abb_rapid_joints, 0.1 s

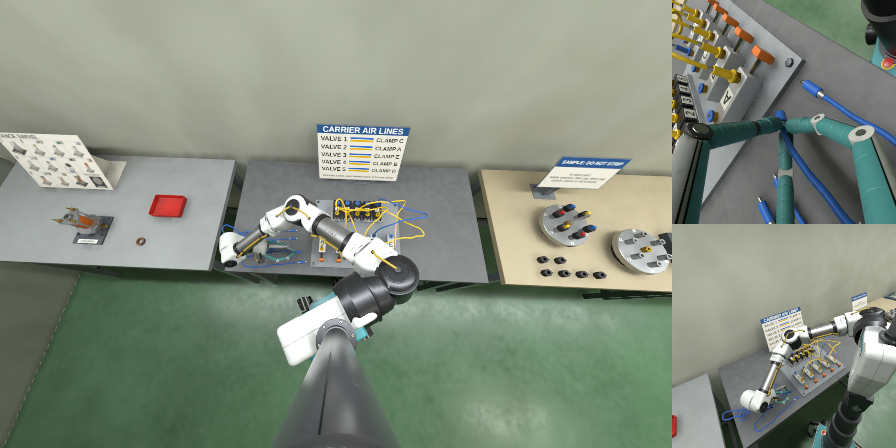R joints 75 -16 -117 70 104 -111 24, 365 29 55, -33 -72 -62, 25 57 -79, 2, tips 0 -9 200, 5 5 199, -5 5 199. Torso joints 500. Base. Head -28 69. Camera 27 -27 1139, 32 -17 -93, -46 -89 0
MoveAbsJ [74.8,-15.6,-117.4,70.0,104.0,-111.2,23.7], vmax, fine, tool0;
g_MoveTo 2.5;
Set_thumb [0.0,-8.6,199.9];
Set_index [5.3,5.0,199.5];
Set_middle [-4.8,5.1,199.1];
Set_torso [499.6];
Set_base [0.0,0.0,0.0];
Set_head [-27.6,68.8];

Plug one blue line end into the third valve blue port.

MoveAbsJ [79.5,-11.1,-114.3,78.6,105.9,-109.9,27.4], vmax, fine, tool0;
g_MoveTo 21.4;
Set_thumb [0.0,11.6,191.5];
Set_index [-18.2,-10.0,188.1];
Set_middle [16.7,-9.6,187.7];
Set_base [0.0,-0.1,0.0];
